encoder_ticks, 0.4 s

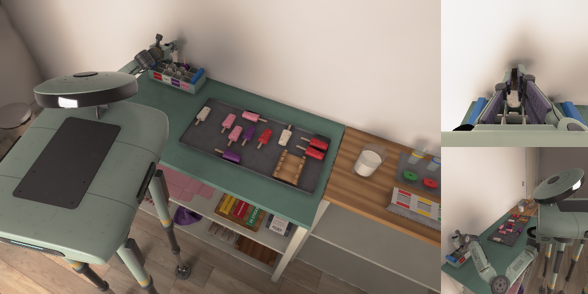R joints -66 83 72 111 -46 -46 138, 904 58 193, 94 -20 -27, -21 -98 0, 9. Torso joints 616. Base. Camera -385 -463 1124, 60 12 -79, 22 -98 2
1295,2989,2867,3308,1527,1520,3613,9,616,0,0,2048

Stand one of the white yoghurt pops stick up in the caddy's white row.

1289,2961,2887,3318,1560,1528,3608,7,616,0,0,2048
